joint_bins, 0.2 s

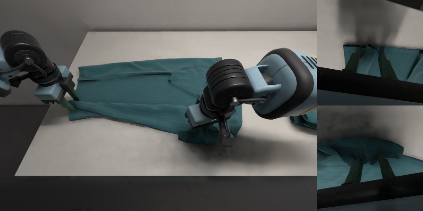R joints 112 39 -88 129 -98 92 73, 379 -131 825, -1 1 -100, -29 96 1, 36. L joints 105 60 -77 112 -98 92 -39, 478 307 827, 0 0 -100, 100 0 0, 40. Torso joints 342. Base. Head 0 57. Camera 205 0 1229, 54 0 -84, 0 -100 0

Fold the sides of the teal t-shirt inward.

128 128 128 128 128 128 128 60 128 128 128 128 128 128 130 59 128 128 128 128 128 128
